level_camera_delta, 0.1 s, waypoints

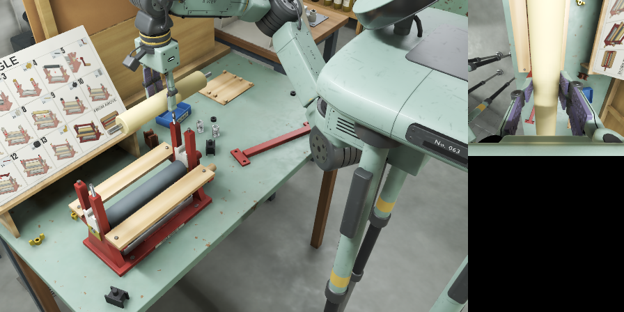R -163 600 857, 0 100 0, -76 0 65, 44. Base. Camera 928, 0 67 74, 100 0 0

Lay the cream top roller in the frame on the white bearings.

R501497500500500500491 B430500500
